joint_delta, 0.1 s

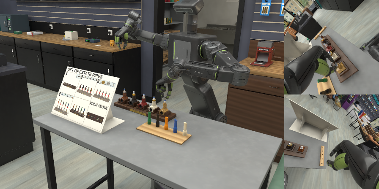R joints 110 72 -70 128 -92 96 -126, 382 -277 352, 0 0 -100, 100 0 0, 6, tips 15 32 124, 15 62 125, 7 44 74, -10 40 66, -21 39 59. L joints 64 65 -68 124 97 -62 -27, 356 160 134, -1 1 -100, -16 99 1, 8, tips 15 -30 124, 15 -62 125, 7 -45 64, -10 -42 57, -22 -41 52. Torso joints 471. Base. Camera 1250 1250 642, -53 -78 -34, -83 56 1

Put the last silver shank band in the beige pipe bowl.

R500500500500500500500499t500500500i500500500m500500500r500500500l500500500 L513505482500503510496492t500493498i501508498m500500500r500500500l500500500 B500500500
